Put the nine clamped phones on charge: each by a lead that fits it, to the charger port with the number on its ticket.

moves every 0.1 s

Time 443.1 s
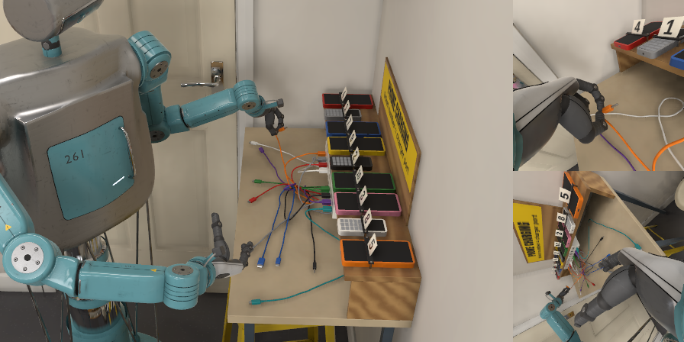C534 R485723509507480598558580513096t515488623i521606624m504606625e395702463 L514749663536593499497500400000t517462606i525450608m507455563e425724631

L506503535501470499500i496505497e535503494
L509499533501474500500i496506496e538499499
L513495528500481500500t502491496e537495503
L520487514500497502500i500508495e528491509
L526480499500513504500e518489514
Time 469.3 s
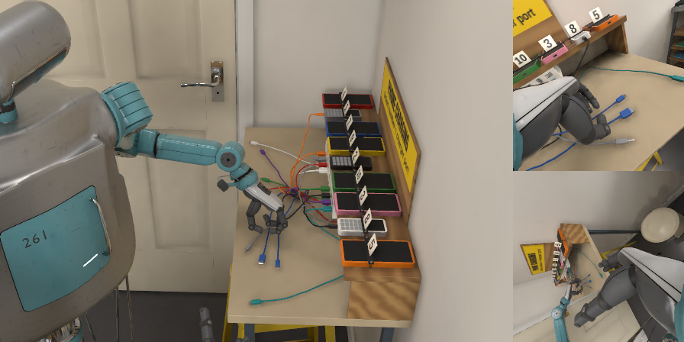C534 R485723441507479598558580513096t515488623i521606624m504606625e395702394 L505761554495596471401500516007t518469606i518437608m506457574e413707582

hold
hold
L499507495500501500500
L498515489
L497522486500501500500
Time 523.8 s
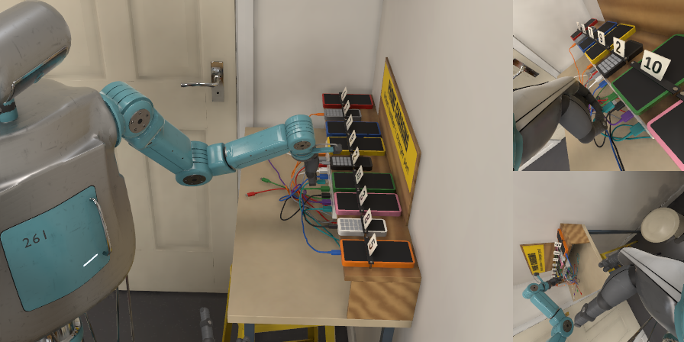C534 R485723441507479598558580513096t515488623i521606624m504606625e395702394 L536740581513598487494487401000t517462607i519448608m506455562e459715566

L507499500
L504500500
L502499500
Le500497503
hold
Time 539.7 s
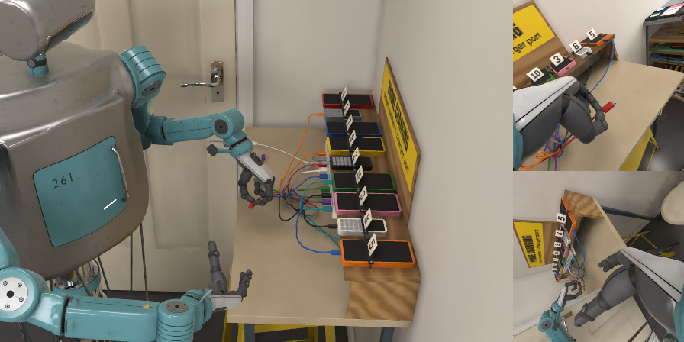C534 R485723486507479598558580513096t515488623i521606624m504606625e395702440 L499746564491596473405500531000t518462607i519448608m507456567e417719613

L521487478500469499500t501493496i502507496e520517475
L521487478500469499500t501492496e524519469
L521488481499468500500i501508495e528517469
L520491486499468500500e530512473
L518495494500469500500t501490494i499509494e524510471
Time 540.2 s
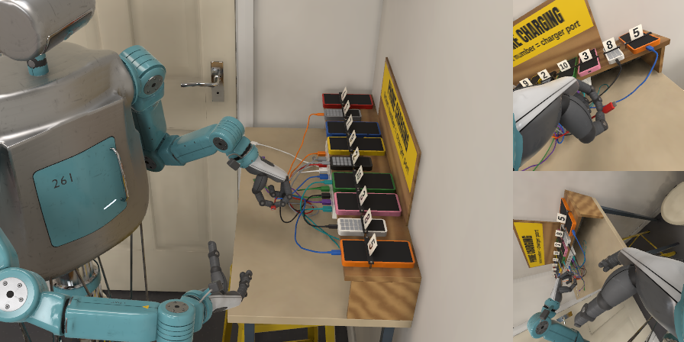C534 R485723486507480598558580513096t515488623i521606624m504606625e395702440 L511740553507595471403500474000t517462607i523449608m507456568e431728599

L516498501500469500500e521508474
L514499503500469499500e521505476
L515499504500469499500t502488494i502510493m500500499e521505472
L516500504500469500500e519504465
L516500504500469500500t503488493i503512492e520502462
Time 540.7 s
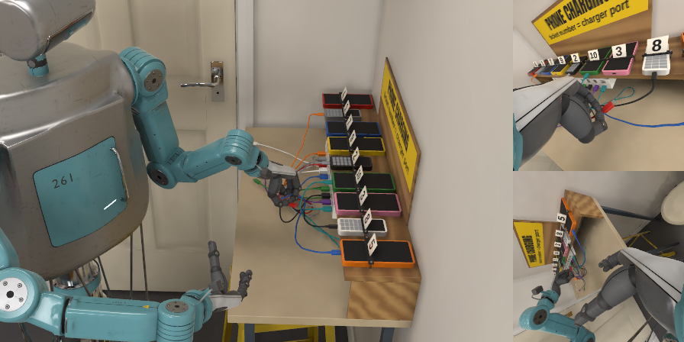C534 R485723486507480598558580513096t515488623i521606624m504606625e395702440 L520739555523595479433500426000t517462607i519448609m507456567e442731584

L515500503500469500500t503487492m500500499e521499463
L516500504500469500500e520497460
L517501503501470500500t503486491i503513490m500500499e520494460
L518503501501472500500e522491465
L518504500500477500500t503485491i503514490m500499499
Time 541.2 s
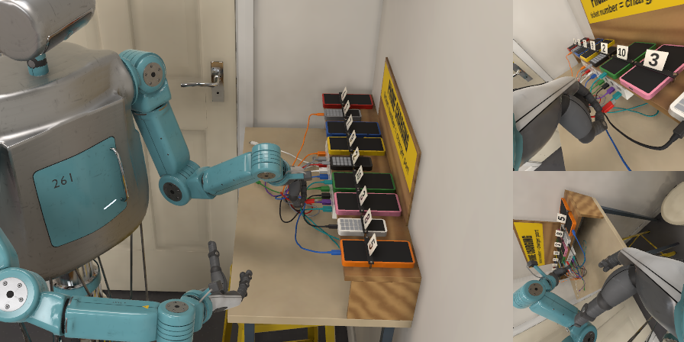C534 R485723486507480598558580513096t515488623i521606624m504606625e395702440 L529739557530595495483500402000t517461607i519448609m507456566e453729564

L515505500500484500500
L509503500500492499500t503484490i503515489m500499499
hold
Lt503486491i503514490m500500498
Lt502490494i502510493m500500497
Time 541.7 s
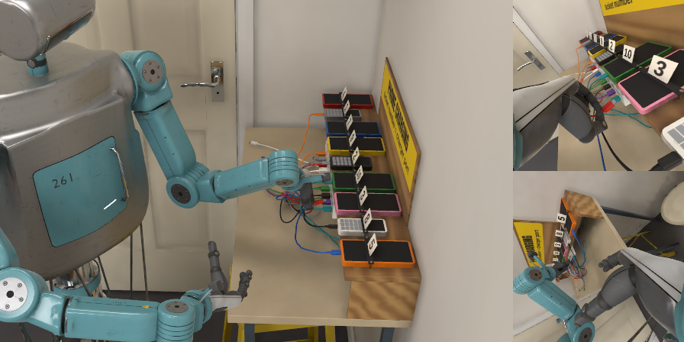C534 R485723486507480598558580513096t515488623i521606624m504606625e395702440 L533740558531595499498500400000t517461607i519448609m507455565e457726559

Lt502491495i502509494m500500498
hold
hold
L502500500501500505500e504496489
L504499500502499510500e509491478
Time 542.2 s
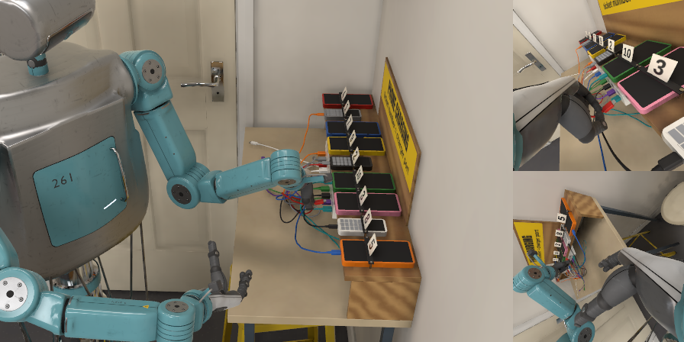C534 R485723486507480598558580513096t515488623i521606624m504606625e395702440 L533740558527596500498500400000t517461607i519448609m507455563e458726558

L506498499503499513500e512487473
L506498499503500513500e514485474
L506498499503500513500e514485476
L505499500503500513500e514485480
L506499499502500508500
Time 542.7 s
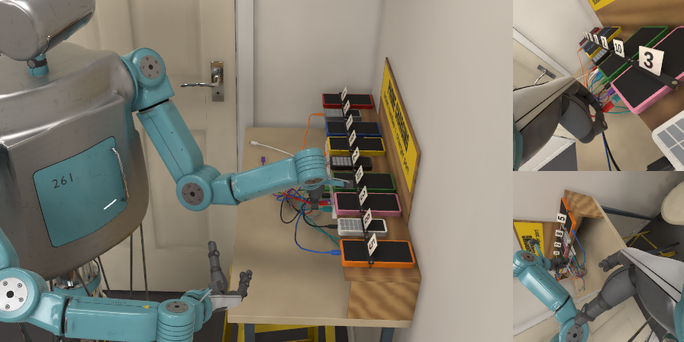C534 R485723486507479598558580513096t515488623i521606624m504606625e395702440 L535740558503600504497504400000t517461607i519448609m507455563e465718545

L507499499
hold
L502500500
hold
hold
hold
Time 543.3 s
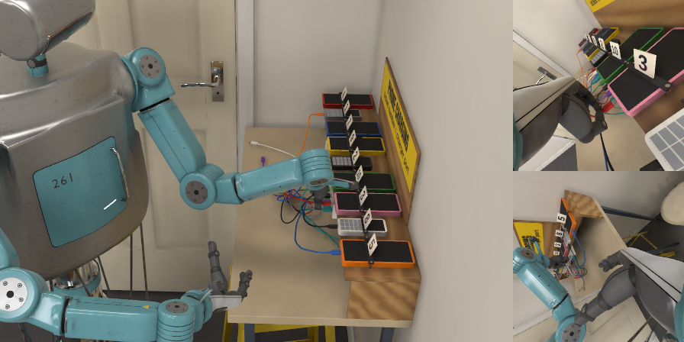C534 R485723486507480598558580513096t515488623i521606624m504606625e395702440 L537740557503600505497505400000t517461607i519448609m507455563e467717544

L501500501502502498500
L502500501504503497500
L504500500503502497500
L505500500
L504500500t502490494i502510493
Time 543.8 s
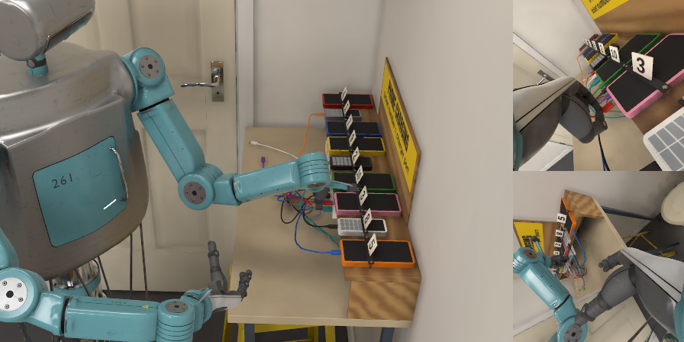C534 R485723486507479598558580513096t515488623i521606624m504606625e395702440 L538740558506599509495509401000t516461607i519448609m507455563e467718545

Lt503488493i503511492
Lt503487492i503513491
Lt503485490i503515489
Lt504483489i504516488
L504500500t504484490
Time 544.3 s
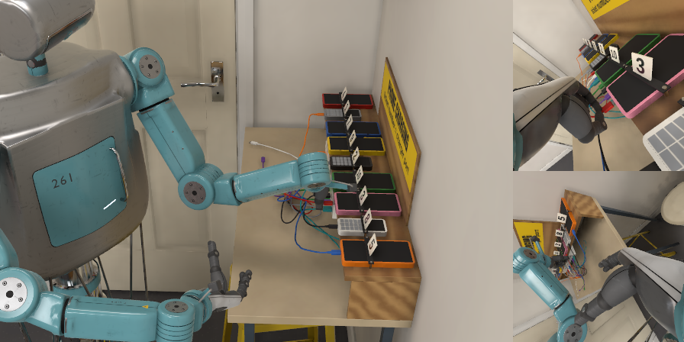C534 R485723486507479598558580513096t515488623i521606624m504606625e395702440 L538740558507599508495509401000t516461607i519448609m507455563e467718545

L505500499500500499500t503485491i503514490
L507499499500499498500t503487492i503513491
L508499499500498498500i503512491
L509499499t504488493
L510499499t504489494i503512492
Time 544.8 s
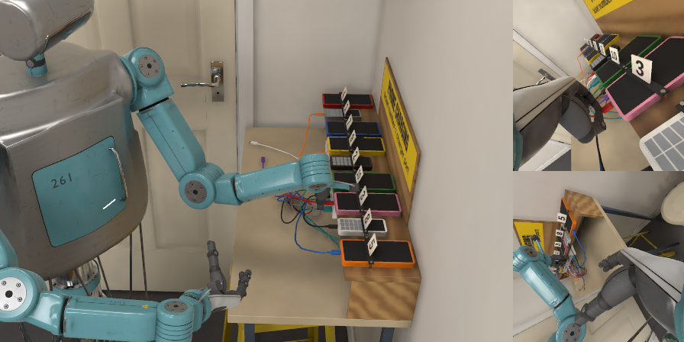C534 R485723486507480598559580513096t515488623i521606624m504606625e395702440 L540740558508599509497509400000t515461606i519448609m507455563e467717545

L510499499
Li503511492
L506500500t504490494
L504500500
L503500500
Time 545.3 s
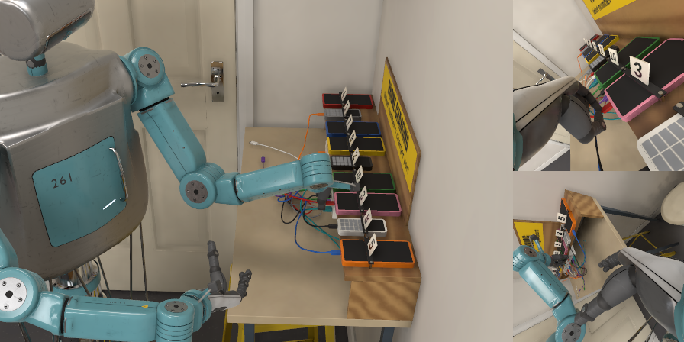C534 R485723486507479598558580513096t515488623i521606624m504606625e395702440 L540740558508599509497509400000t515461606i519448609m507455563e468717545

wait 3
L503500500t504491495i502509493m500500501
Lt503498497i501502496m500499503
Lt503504500i500493498m500500506
Lt502507501i499490499m500502509
Lt502508502i498490500m499501507
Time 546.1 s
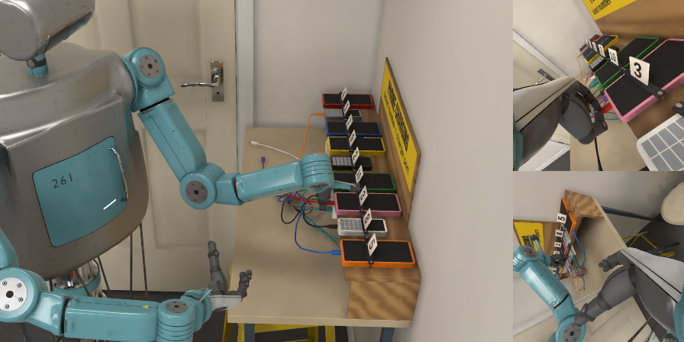C534 R485723486507479598558580513096t515488623i521606624m504606625e395702440 L540740558509599509497509400000t517464606i519443607m507455568e468717545

Lt502507502m499500505
Lt502505500i499499500m500500503
Lt501502500
L499498500500500498500t500499499
L495493500499501494500
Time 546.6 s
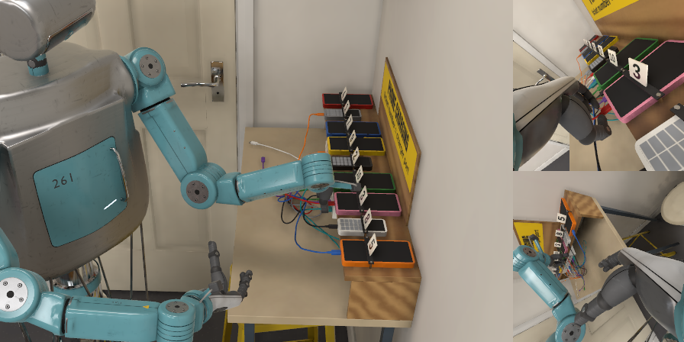C534 R485723486507479598558580513096t515488623i521606624m504606625e395702440 L541739558510599509497509400009t518470607i518437607m507456574e468717545

L489489500498502491500t499498499
L481487501496505491500e478517513
L475487502495507491500t500499500e476519522
L473489502495507492500e475518521
L476491501495506494500e478513515
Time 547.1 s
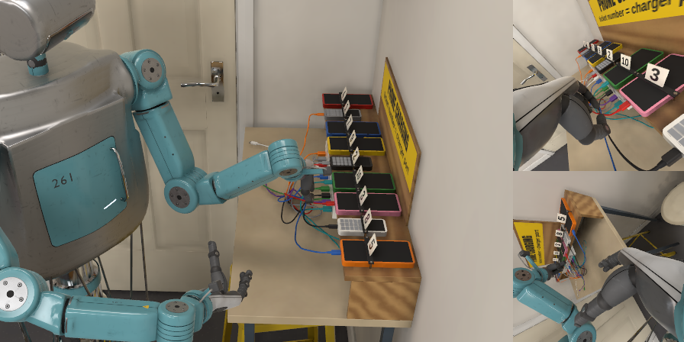C534 R485723486507480598558580513096t515488623i521606624m504606625e395701440 L531733558527596500489503401007t518469606i518438607m507456574e456725552

L481493500496505496500e484509513
L488496500498503498500e490505510
L495499501
L500500501500500500500
hold
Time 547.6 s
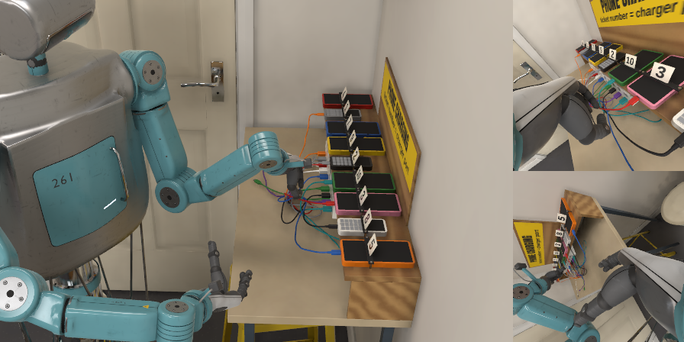C534 R485723486507480598558580513096t515488623i521606624m504606625e395701440 L526731558531595495484500401007t518468606i518438607m507456574e451728555

L500500500
hold
B495506500
B487516501
B477526501
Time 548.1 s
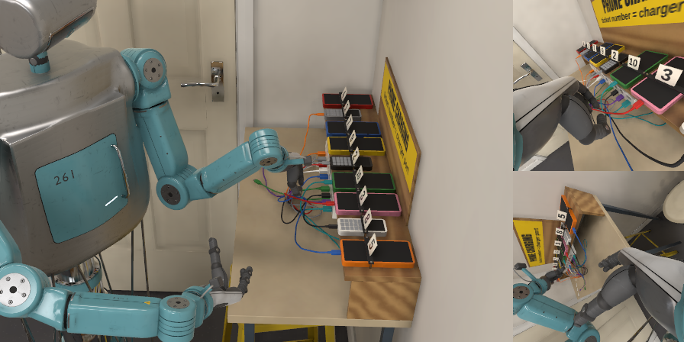C534 R485724491507479598558580513096t515488623i521606624m504606625e395701444 L526731563531595496484501401007t518468606i518438607m507456574e451728559

B470535501
B465541501
B462544502
B463543502
B466540501
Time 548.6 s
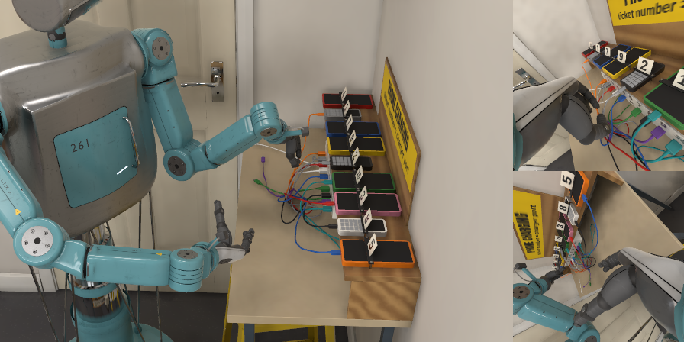C534 R486723524506480598558580513096t515488623i521606624m504606625e396701473 L526731596531595495485500401007t518468606i518438607m507456574e451728589

B471534501
B478525501
B487515501
hold
hold
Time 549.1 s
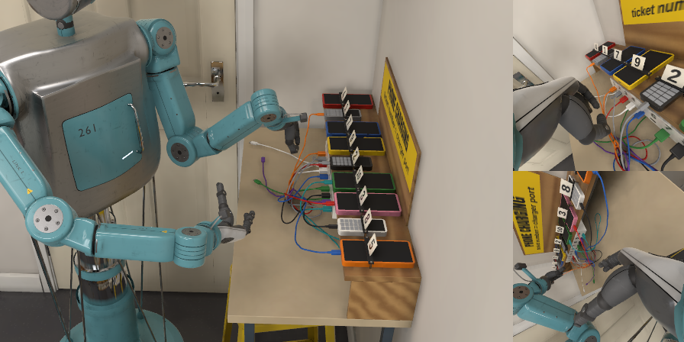C534 R486723537506480598558580513096t515488623i521606624m504606625e396701489 L526731609531595495485500401007t518468606i518438607m507456574e451728606

hold
hold
hold
hold
hold
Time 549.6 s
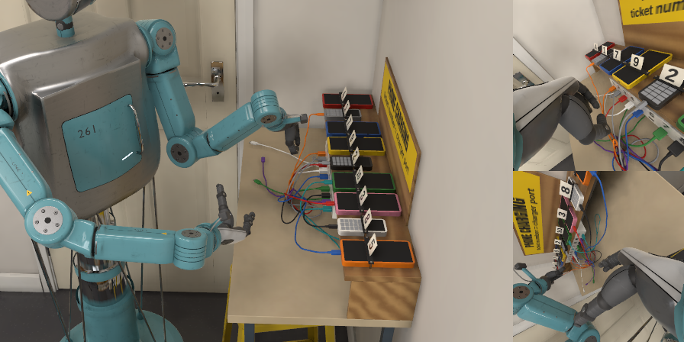C534 R486723536506479598558580513096t515488623i521606624m504606625e396701489 L526731608531595496485500401007t518468606i518438607m507456574e451728605

hold
hold
L499502501500507500500
L497504502501515500500
L496506504501523501500
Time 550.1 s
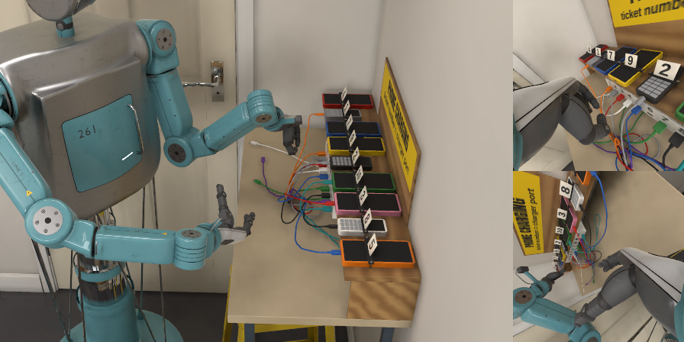C534 R486723536506479598558580513096t515488623i521606624m504606625e396701489 L525732609529595492471501404007t518468606i518438607m507456574e449729608

L495507505502528501500
L495508505502531501500e480507537
L495509504501533501500e481505544
L495509505501534500500e487500559
L495509505501534500500e493493571
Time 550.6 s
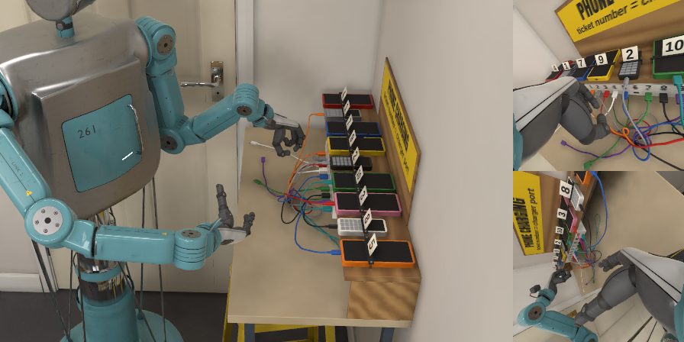C534 R486723536506479598558580513096t515488623i521606624m504606625e396701489 L523736610521596482427503432007t518468606i518438607m507456574e440732630

L494509504501534501500e493487565
L494508504501534502500e491484552
L495508504501534501500e492483545
L496509504501534501500
L496510504501534501500
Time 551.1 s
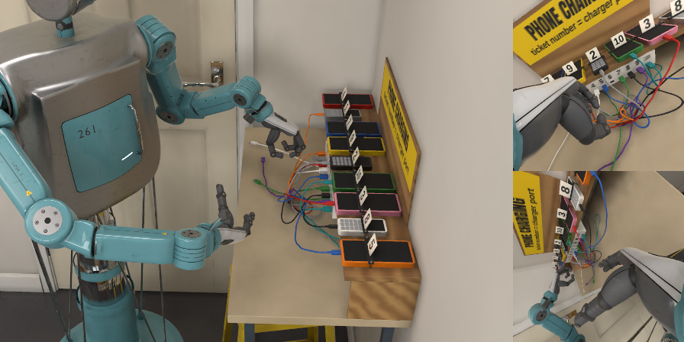C534 R486723536506479598558580513096t515488623i521606624m504606625e396702489 L519741612503597477400502495007t518468606i518438607m507456574e436723658

L495509504501534501500
L495509504502534501500
L495509504502534501500
L496509504501533500500
L495509504500533499500
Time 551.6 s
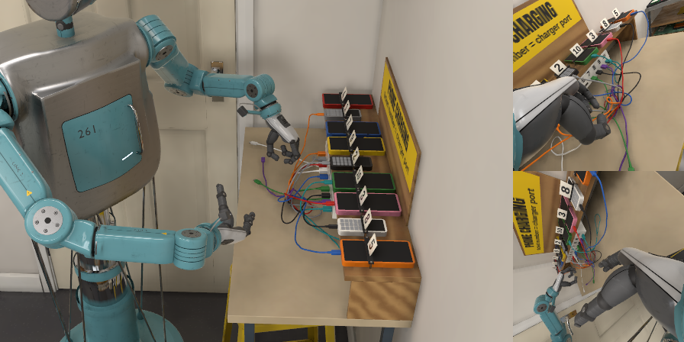C534 R486723536506480598558580513096t515488623i521606624m504606625e396701489 L516746614490598482413500549007t518468606i518438607m507456574e441710675

L494509503500534499500
L494509503500534499500
L494509503500534498500e520489503
L494509503500534498500e521493498
L494509503500534498500
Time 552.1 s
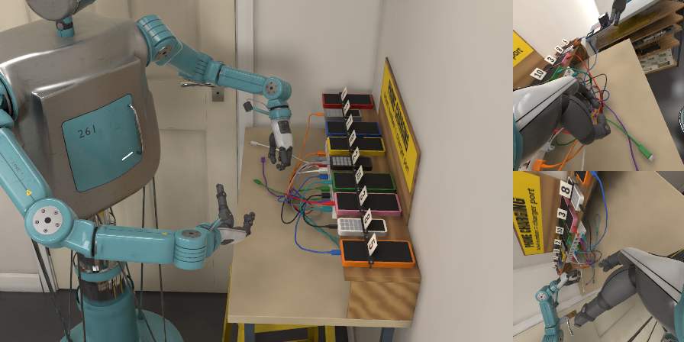C534 R486723536506480598558580513096t515488623i521606624m504606625e396701489 L512751616484598492464502593007t518468606i518438607m507456574e451702679

L494509503500534498500
L494509503500534498500
L494509503500534498500
L493509503500534498500
L493508503500534498500
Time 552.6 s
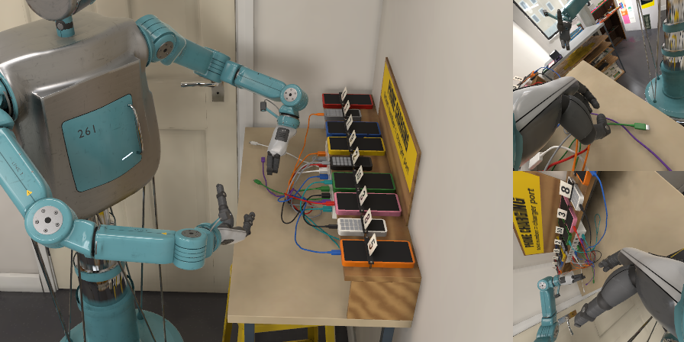C534 R486723536506480598558580513096t515488623i521606624m504606625e396701489 L508756618486599501525503597007t518468606i518438607m507456574e464699676

L493509503500534498500
L493509503500534498500
L494508503501531498500
L495507503501527498500
L496505502500520499500
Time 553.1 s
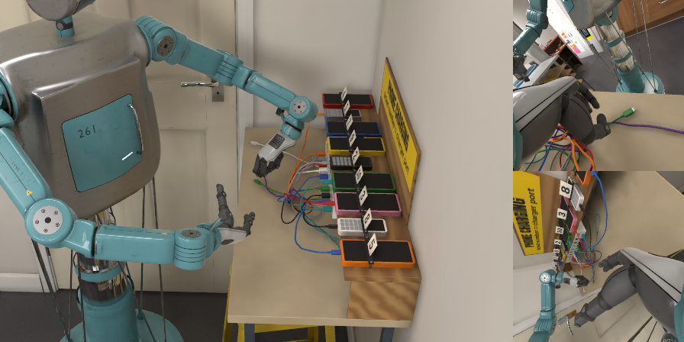C534 R486723536506480598558580513096t515488623i521606624m504606625e396701489 L505760620492599508573500568007t518468606i518438607m507456574e473698669

L497503501500514499500
L498502500500508499500
hold
L500500500
hold
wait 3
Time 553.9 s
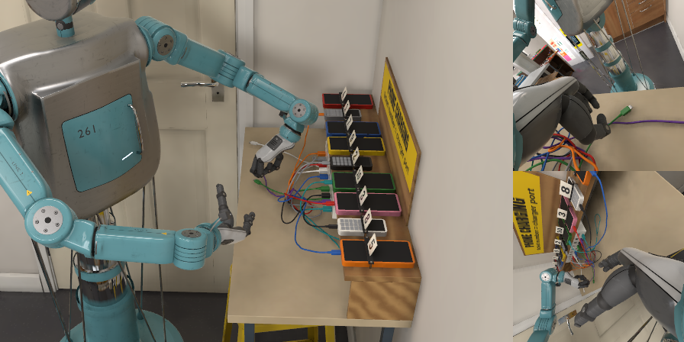C534 R486723536506479598558580513096t515488623i521606624m504606625e396701489 L505761620493599509579500561007t518468606i518438607m507456574e475698668

L498506503501499501500
L496512506502497502500
L494517509503496502500
L493520510504496502500
L494521508506497498500
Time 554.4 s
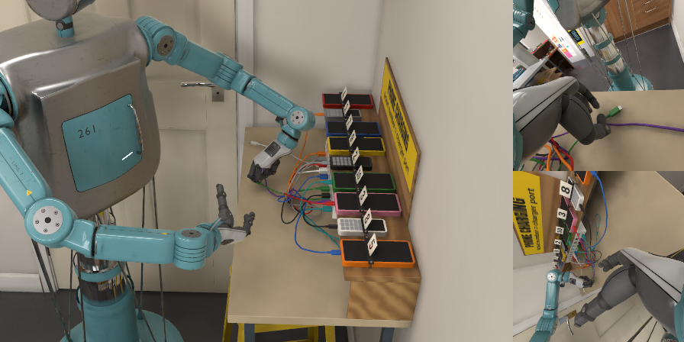C534 R486723536506480598558580513096t515488623i521606624m504606625e396701489 L502768624490599512576500565007t518468606i518438607m507456574e473700668

L496520505507498494500
L498516502507499492500
L499511500506500493500
L500505500504500496500
hold
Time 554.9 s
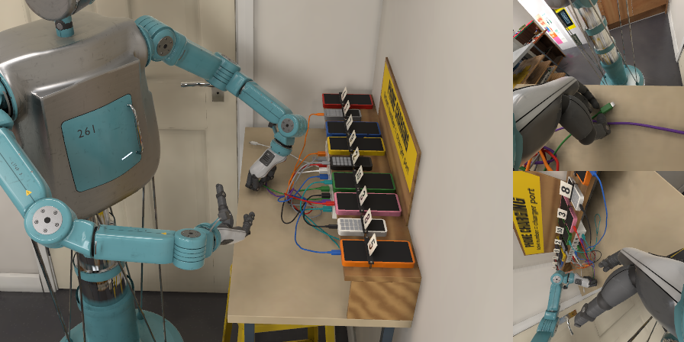C534 R486723536506479598558580513096t515488623i521606624m504606625e396701489 L501774625499597523574485565006t518468606i518438607m507456574e471701669

L501503501i500499501
Li500499502
hold
Lt500495500i500503501
Li500504501
hold
Li500504501
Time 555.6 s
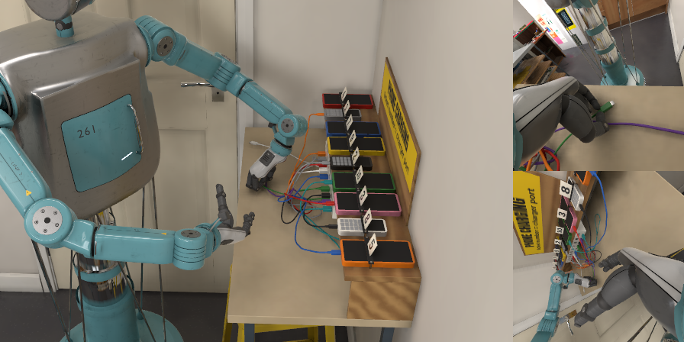C534 R486723536506479598558580513096t515488623i521606624m504606625e396701489 L501774625499597523574485565000t518464606i518441608m507456574e471701668

Li501504500
Lt500499500i501505500
Lt500501499i500501499
Lt500497497i500503498m500500498
Lt501494496i501505497m500500497
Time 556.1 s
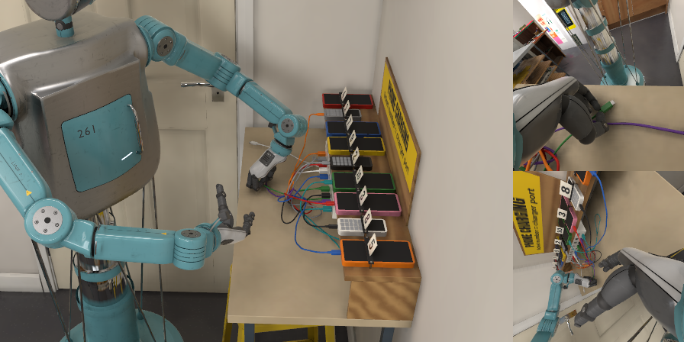C534 R486723536506479598558580513096t515488623i521606624m504606625e396701489 L501774625499597523574485565000t518464606i519443607m507456573e471701668

hold
Lt501493496i501507497m500500497
Lm500500497
Lm500500497
Lt500493497m500500497
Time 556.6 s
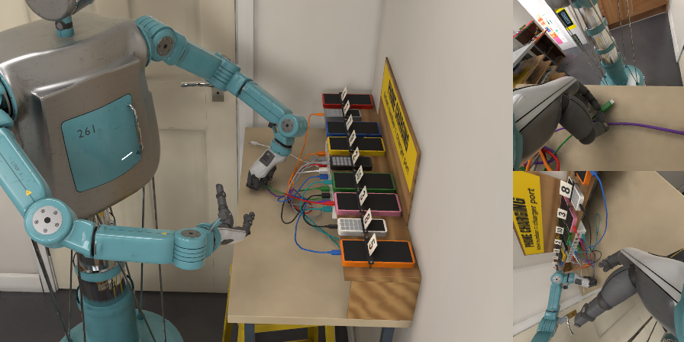C534 R486723536506479598558580513096t515488623i521606624m504606625e396701489 L501774625499597523574485565000t518464605i519443607m507456569e471701668

Lm500500497
Lt500495498i501505498
L501502501t500498499i500502499m500500501
Lt500501500i500499500m500500502
L502501500t500502500i500498500
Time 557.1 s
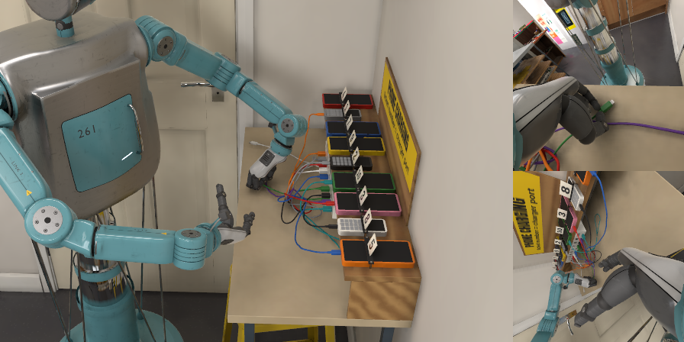C534 R486723536506479598558580513096t515488623i521606624m504606625e396701489 L501774625499597523574485565000t518464606i519443607m507456568e471701669

L503501499t500503500i500497500
L502502499i499497500
L501503499
Li499497501
Li499496502
hold
L501502500500500499500
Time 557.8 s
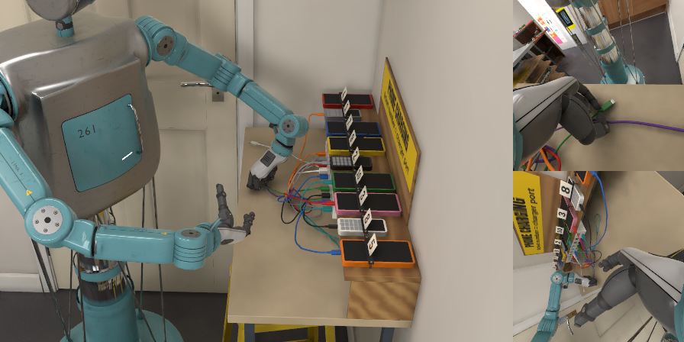C534 R486723536506480598558580513096t515488623i521606624m504606625e396701489 L502774625499597523574485565003t518467606i518441606m507456568e472701668

Li499495503
hold
Lt500496501i500502502m499500506
Li500503501
Li500504501
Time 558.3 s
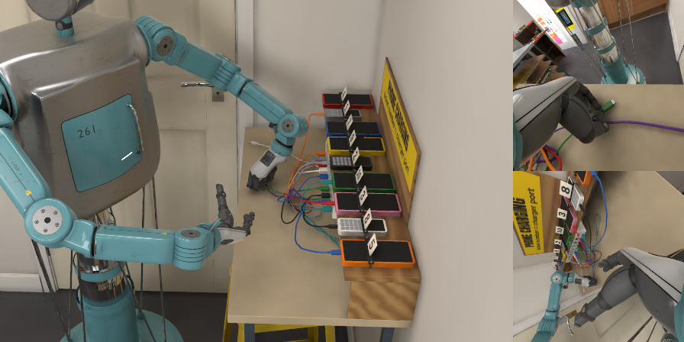C534 R486723536506479598558580513096t515488623i521606624m504606625e396701489 L502774624500597523574485565000t518464607i519442608m506457573e472701668

Lt499497500i500504500m500500502
L501503501i500504501
Lt500498500i501505500
Lt500497500
Lt500501500i500501500
